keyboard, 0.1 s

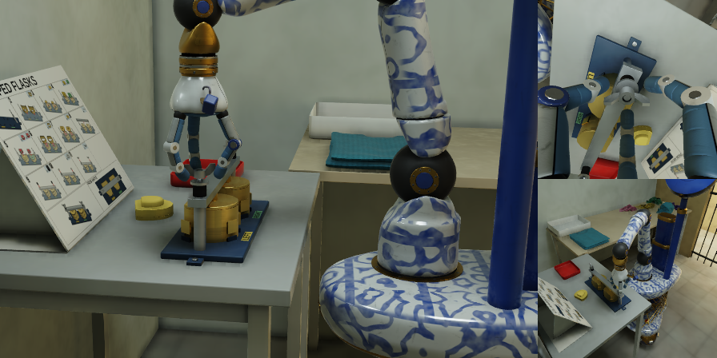R -106 274 1186, 0 100 0, -97 0 25, 46, tips 0 -32 146, 27 15 147, -27 15 147. Base. Camera 420, 0 24 97, 100 -2 0

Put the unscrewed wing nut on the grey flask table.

> x2 thumb 0 3 0 index -3 -2 0 middle 3 -2 0
